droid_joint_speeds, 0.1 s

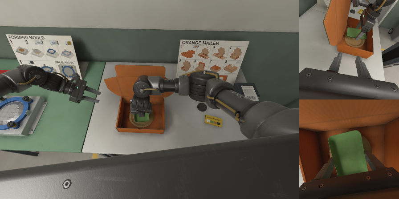R joints 56 2 -91 81 -76 -45 165, 447 1 71, 21 2 -98, -2 -100 -3, 84. L joints 62 47 -86 80 -49 30 27, 512 225 183, -8 -76 -64, -99 11 0, 40. Torso joints 933. Base. Head -7 60. Camera 116 -8 792, 49 -6 -87, -12 -99 0

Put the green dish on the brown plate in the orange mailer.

[-0.10, -0.05, -0.07, -0.25, 0.23, -0.05, -0.15, 0.26, 0.00, 0.00, 0.00, 0.01, 0.00, -0.01, 0.01, 0.64, 0.000, 0.000, 0.000, 0.00, 0.00, 0.00]
